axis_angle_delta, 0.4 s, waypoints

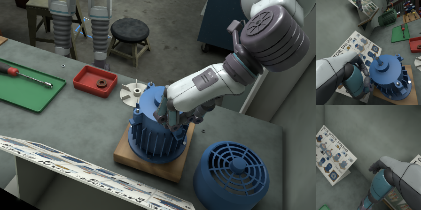R 682 -69 364, 0 0 -100, 100 0 0, 119, tips 21 -14 152, 30 130 154, 6 130 155. L 749 418 178, 0 -1 -100, -38 93 -1, 0, tips 25 -47 133, 27 -72 137, 9 -56 78. Base. Camera 1102 329 621, -68 6 -73, -4 99 12

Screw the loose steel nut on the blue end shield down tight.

right position: 0.0 0.0 0.0; middle: 0.0 0.0 0.0
left position: 0.1 -0.2 -0.1; rotation: -0.08 0.00 -1.00 41.0; thumb: 0.4 -2.4 -1.6; index: 0.6 2.5 -1.8; middle: 0.0 0.0 0.0
base: 0.0 0.0 0.0
